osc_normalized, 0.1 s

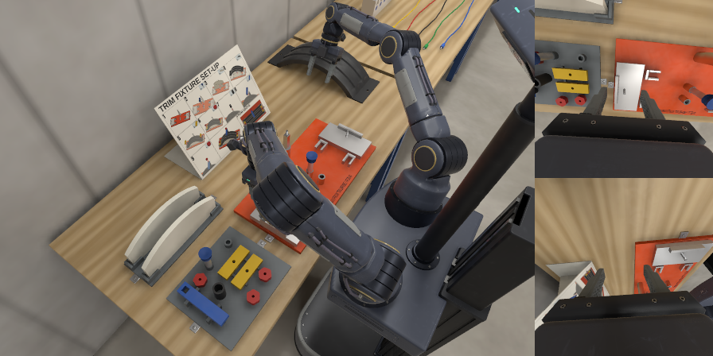R 575 -438 161, -1 43 -90, -100 0 1, 70. L 435 115 175, 0 0 -100, 0 -100 0, 60. Base. Camera 62 595 1046, 35 -48 -80, -81 -58 -1

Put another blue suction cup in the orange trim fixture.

[0.000, 0.000, 0.000, 0.000, 0.000, 0.000, -0.27, 0.022, 0.171, 0.004, 0.000, 0.000, 0.000, -0.09, 0.000, 0.000, 0.000]
